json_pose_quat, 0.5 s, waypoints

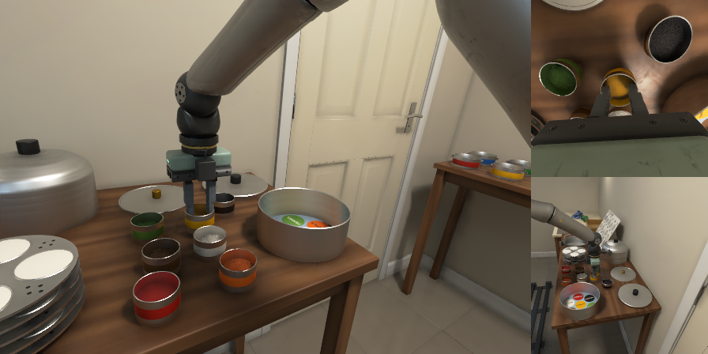R 574 205 55, 0 0 -100, 0 -100 0, 29. Camera 96 353 306, 80 -50 -33, -50 -86 7
{"arm": {"position": [0.574, 0.205, 0.055], "rotation": [0.001, 1.000, 0.000, 0.001], "gripper": 0.029}}

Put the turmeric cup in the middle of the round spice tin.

{"arm": {"position": [0.554, 0.166, 0.135], "rotation": [0.000, 1.000, 0.000, 0.000], "gripper": 0.032}}
